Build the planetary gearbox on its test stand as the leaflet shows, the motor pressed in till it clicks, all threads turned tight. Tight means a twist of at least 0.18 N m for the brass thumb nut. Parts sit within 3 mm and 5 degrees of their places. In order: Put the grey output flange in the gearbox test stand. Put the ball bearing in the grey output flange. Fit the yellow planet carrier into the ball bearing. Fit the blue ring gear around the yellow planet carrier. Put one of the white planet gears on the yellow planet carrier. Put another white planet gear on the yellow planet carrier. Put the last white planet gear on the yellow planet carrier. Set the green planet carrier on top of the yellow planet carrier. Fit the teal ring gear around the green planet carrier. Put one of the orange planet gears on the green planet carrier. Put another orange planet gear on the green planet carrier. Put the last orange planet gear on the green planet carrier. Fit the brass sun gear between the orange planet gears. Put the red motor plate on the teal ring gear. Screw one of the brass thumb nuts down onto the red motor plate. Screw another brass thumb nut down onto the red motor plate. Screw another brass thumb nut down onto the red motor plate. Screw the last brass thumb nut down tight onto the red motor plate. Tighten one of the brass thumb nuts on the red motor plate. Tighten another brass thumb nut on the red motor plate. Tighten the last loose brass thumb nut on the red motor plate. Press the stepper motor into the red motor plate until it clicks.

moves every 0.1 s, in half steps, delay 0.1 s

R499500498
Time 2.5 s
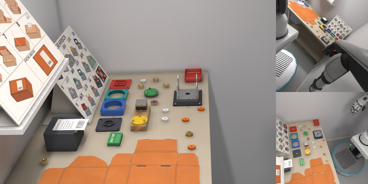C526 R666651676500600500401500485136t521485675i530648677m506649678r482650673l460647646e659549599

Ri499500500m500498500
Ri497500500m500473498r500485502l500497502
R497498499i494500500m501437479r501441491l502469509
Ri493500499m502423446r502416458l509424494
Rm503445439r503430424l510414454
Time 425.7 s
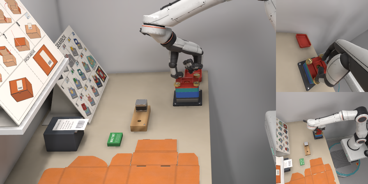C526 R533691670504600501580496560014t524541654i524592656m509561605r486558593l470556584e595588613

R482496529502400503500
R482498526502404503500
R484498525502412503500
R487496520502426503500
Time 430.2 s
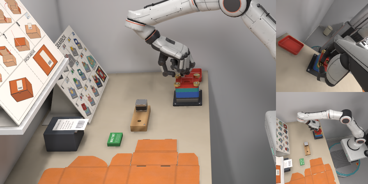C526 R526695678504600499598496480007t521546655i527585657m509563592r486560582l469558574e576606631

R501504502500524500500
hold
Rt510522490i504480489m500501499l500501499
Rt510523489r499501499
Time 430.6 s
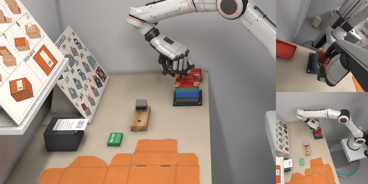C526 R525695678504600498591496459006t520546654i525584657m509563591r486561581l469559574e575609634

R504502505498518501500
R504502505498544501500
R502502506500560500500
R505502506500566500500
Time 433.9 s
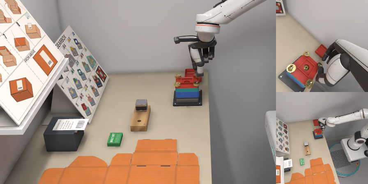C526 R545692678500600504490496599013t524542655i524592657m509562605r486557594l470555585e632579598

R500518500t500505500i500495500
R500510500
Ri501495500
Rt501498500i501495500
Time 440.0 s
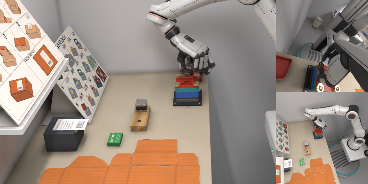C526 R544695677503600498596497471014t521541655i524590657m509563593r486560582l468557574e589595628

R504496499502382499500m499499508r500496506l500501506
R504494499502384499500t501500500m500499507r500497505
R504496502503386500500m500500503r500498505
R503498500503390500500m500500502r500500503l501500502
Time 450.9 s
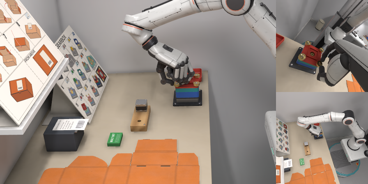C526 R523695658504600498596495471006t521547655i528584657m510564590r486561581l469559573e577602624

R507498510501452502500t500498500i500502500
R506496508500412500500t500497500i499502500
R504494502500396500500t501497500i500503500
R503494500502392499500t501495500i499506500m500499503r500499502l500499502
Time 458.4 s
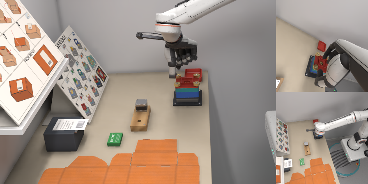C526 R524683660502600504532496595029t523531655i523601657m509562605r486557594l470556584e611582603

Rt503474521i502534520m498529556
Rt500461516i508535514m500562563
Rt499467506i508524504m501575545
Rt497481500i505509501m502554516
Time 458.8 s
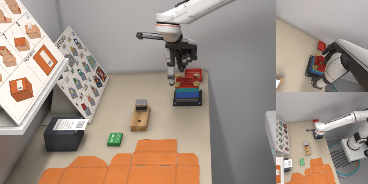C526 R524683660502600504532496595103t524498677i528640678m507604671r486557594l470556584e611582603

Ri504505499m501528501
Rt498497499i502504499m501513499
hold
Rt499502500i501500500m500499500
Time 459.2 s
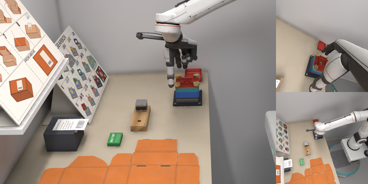C526 R524683660502600504532496595136t522486676i533648677m509648678r486557594l470556584e611582603

R499500498t500510501i500490501m500490500
R496500498t500515501i500484501m500488500
R491498494500498500500t500515500i500486500m500487500
R484498492500496500500t500513500i500489500m500488500
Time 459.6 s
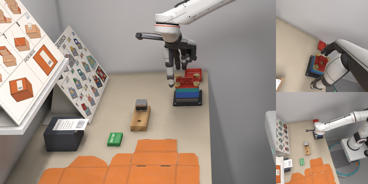C526 R523683659502600504532496595117t522498676i533634678m509638678r486557594l470556584e611582603

R476498488498494501500t500513500i500488500m500488500
R471500485498494501500t500515500i500487500m500488500
R467500483498494501500t500513500i500488500m500488500
R463498481498494501500t500511500i500488500m500488500
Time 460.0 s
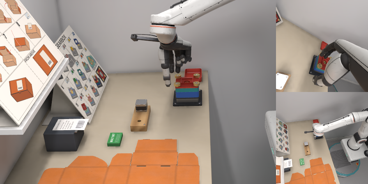C526 R517683656502600503528496596084t521515676i533619678m509622678r486557594l470556584e608582603

R461498482498494501500t500510500i500488500m500488500
R461498482498492501500t500508500i500495500m500489500
R463500481498492501500t500502500i500495500m500495500
R463498481498494501500t500501500m500496500
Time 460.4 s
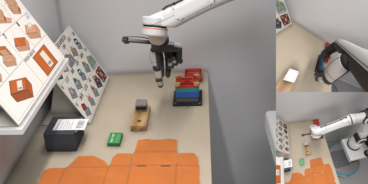C526 R508683652502600502523497597060t521527676i533608678m509607678r486557594l470556584e602584603

R463498481498494501500t500501500i500498500m500499500r500500499
R463498481498492501500t500510499i500495499m500495499r500501496l500500498
R463498481498492501500t500501500i500499500m500499500r500500499l500500501
R461498482497492502500t500507499i500496499m500496499r500500498l500500499
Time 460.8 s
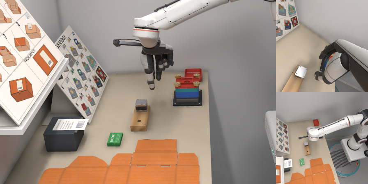C526 R500683648502600502518498598051t522531676i533603677m509604677r486557592l470556583e597586603

R464500482497492502500t500496501i500503501m500502501r500500502l500500501
R464498482500494503500
R470500483500496503500
R476502488498496501500
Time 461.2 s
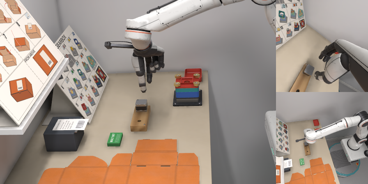C526 R491683643501600501513499599055t521529677i533605678m509605678r486557593l469556584e591589602

R484514492498496501500
R491528494
R498532497
R500528500
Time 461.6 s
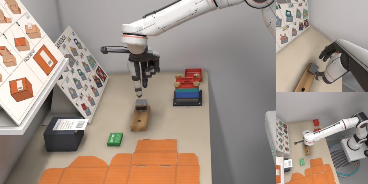C526 R488687642501600500511500599056t521528677i533605678m509605678r486557593l469556584e588591602

R501516502
R503506500
hold
hold
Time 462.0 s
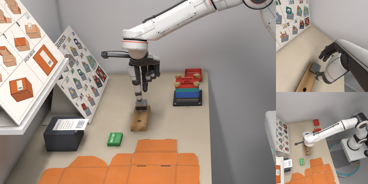C526 R488691642500600500511500599056t521528677i533605678m509605678r486557593l469556584e586591602

R500500500
R501508502500498500500
R501516502
R503528500
R503534500
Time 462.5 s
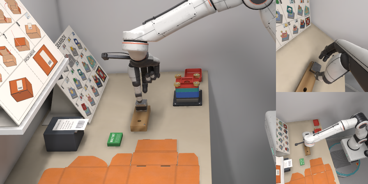C526 R488692642501600500510500599056t521528677i533605678m509605678r486557593l469556584e586592602

R503534500
R503528500
R500522500
R502514499
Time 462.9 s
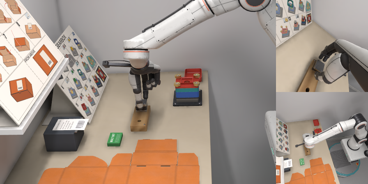C526 R488700642501600500510500599056t521528677i533605678m509605678r486557593l469556584e583593602

hold
R503500500
R501498502
Rt500507500i500493500m500494500
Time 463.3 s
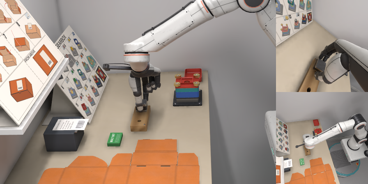C526 R488702642500600500510500599056t521528677i533605678m509605678r486557593l469556584e583594602

Rt500512500i500488500m500488500
Rt500513500i500487500m500488500
Rt500507500i500488500m500488500
Rt500506498i500497498m500499498r500500499l501500499
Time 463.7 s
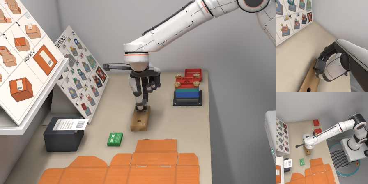C526 R487702642500600500510500599038t521536678i534596679m509596679r486557593l469556584e583594602

Rt501517495i499494497m500495496r500500496l501501497
Rt503529491i498490496m499491495l501501496
Rt503527492m499489496r500500496l501501496
Rt503527492i498485496m499486495r500500496l501501497
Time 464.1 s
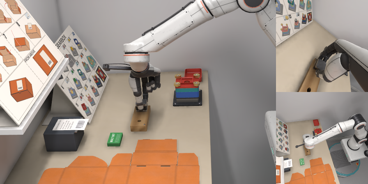C526 R487702642501600500510500599036t521538676i534596678m509596678r486557590l470557581e583594602

Rr500500496l501501497
Rr500501496l500501497
Rr500501496l500500497
Rr499501496l500500497
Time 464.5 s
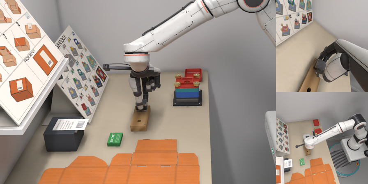C526 R487702642500600500510500599036t522538676i533596678m509596678r486558585l470558577e583594602

Rr499501496l500501497
hold
R503496500r500502498l500501498
hold
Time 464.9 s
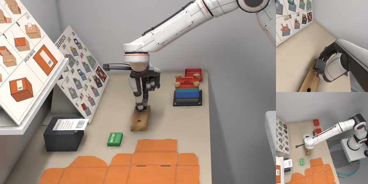C526 R488702642500600500510500599036t522538676i533596678m509596678r486559581l469559573e583594602

hold
Rr499502499
hold
R501494502
R501486502
R504476502
R511460504
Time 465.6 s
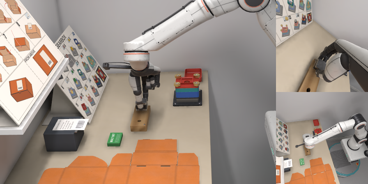C526 R488700642501600500510500599036t522538676i533596678m509596678r485561580l469559572e583593602

R521446511
R536432521
R549428528
R566426538
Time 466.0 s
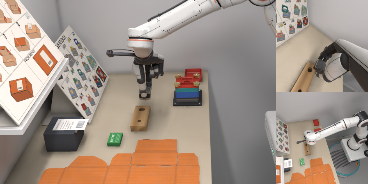C526 R493689645500600500510500599036t522538676i533596678m509596678r485561580l469559572e590589602

R578432544
R585440549
R586452550
R586468550
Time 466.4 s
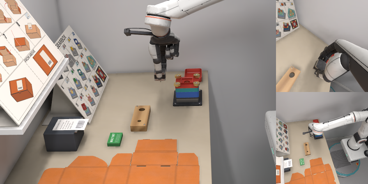C526 R510675655499600500510500599036t522538676i533596678m509596678r485561580l469559572e607583603

R585488549
R577512545
R566530538503502498500
R551542527
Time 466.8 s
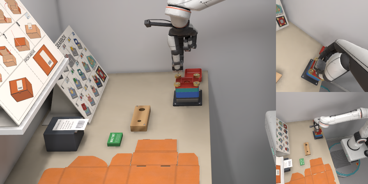C526 R527674665500600499510501599036t522538676i533596678m509596678r485561580l469559572e622580602

R536546521
R520538513
R509526506
R504514499
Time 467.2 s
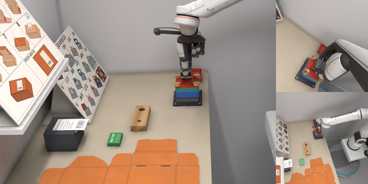C526 R533683669500600500511500599036t522538676i533596678m509596678r485561580l469559572e624580601

hold
R500496500
hold
hold
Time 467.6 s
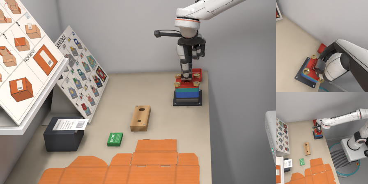C526 R534685669501600501511499599036t522538676i533596678m509596678r485561580l469559572e624580602

hold
R500500500
hold
hold
R502498499
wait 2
R500498500t502526493m500487496
R500500500
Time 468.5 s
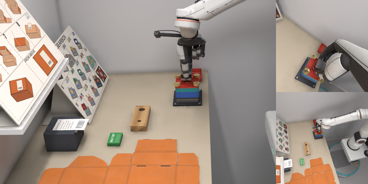C526 R534685669501600501511499599036t522538676i533596678m509596678r485561580l469559572e624580602

R500502500
R502504499
R502504499
R502502499
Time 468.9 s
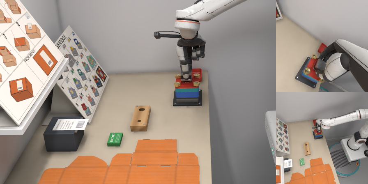C526 R533686669501600501511499599036t521538676i534595678m509596678r485561580l469559572e623580602

hold
hold
R503500500497502500500
hold
R501500502
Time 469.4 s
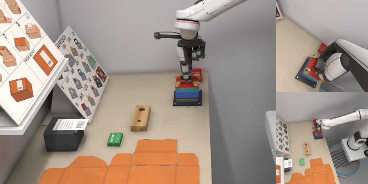C526 R534686669501600500511500599036t521538676i534595678m509596678r485561580l469559572e623580602

R503502500
R503504500
R500502500
R500500500
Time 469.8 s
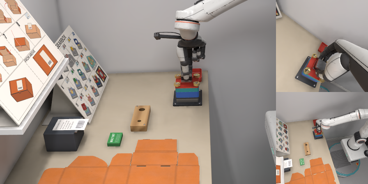C526 R534687669501600500512500599036t521538676i534595678m509596678r485561580l469559572e622580602

hold
hold
R502504499
R502508499
R502510499
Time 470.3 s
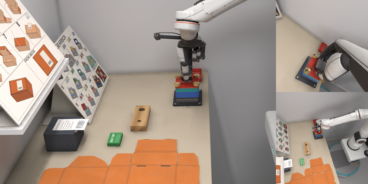C526 R534688669501600500512500599036t521538676i534595678m509596678r485561580l469559572e622580602

R500510500
R502508499
R502512499
R502514499
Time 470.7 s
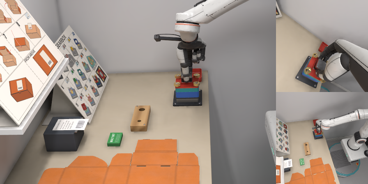C526 R534689669501600500512500599036t521538676i534595678m509596678r485561580l469559572e621580603

R502516499
R502518499
R502520499
hold
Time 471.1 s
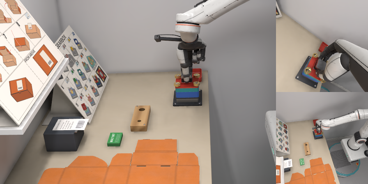C526 R534689669500600500512500599036t521538676i533595678m509595677r485561580l469559572e621580603

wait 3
R500512497
R500506497
R500500497
R502496499
R502494499
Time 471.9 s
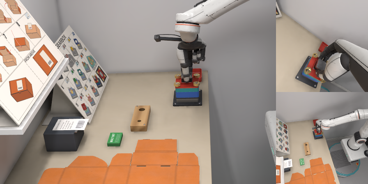C526 R534689669501600500512500599036t521538676i533595678m509596678r485561580l469559572e621580603

R500492497
hold
R500492500
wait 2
R500496497t502520494i499489497m499490496
R500498497t501507499i500496499m500496499
Rt500499500i500501500m500501500
R500498500500500500500t500499500i500501500
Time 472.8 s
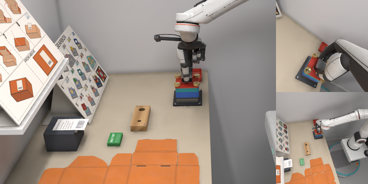C526 R534689669501600500512500599038t521537677i534596678m509597678r485561580l469559572e622580602

Rt500498500i500502500m500502500
R502498499t500498500i500502500m500502500
Rt500494500i500505500m500505500r500499502l500499502
R502496499t500490500i500509500m500509500r500500505l500500504
R502486499r500497508l500499505
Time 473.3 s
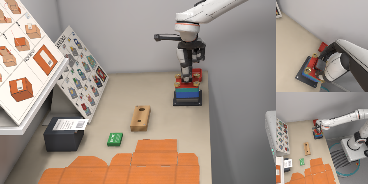C526 R534689669501600500512500599048t521532677i534601678m509601678r485560581l468559574e622580602

R502474499r500499505l501497508
R501456502t501499500r501496506
R501442502r501497505l501499503
R500434500r500498504l501500503
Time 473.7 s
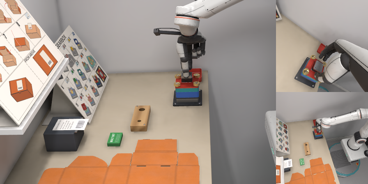C526 R534681669501600500512500599061t521525677i534607678m509608678r486557589l469556582e624580601

R500434500r500500503
R500440500
R503450500r500501502
R503466500
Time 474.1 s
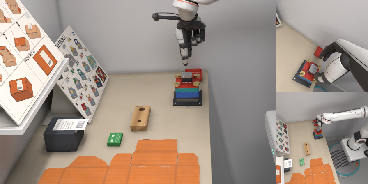C526 R534668669501600500512500599060t521526677i534607678m509608678r486556593l470556584e628579600

R500480500
R498490501
R500496500
hold
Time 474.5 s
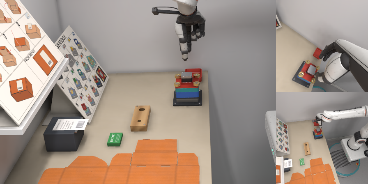C526 R534664669501600500512500599060t521526677i534607678m509608678r486557594l470556584e629579600

hold
hold
hold
hold
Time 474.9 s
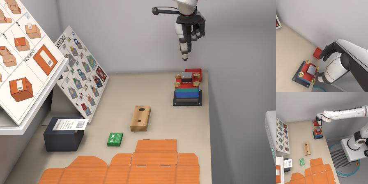C526 R534664669501600500512500599060t521526677i534607678m509608678r486557594l470556584e629579600

hold
hold
hold
hold
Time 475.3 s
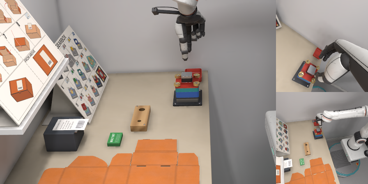C526 R534664669501600500512500599060t521526677i534607678m509608678r486557594l470556584e629579600

done
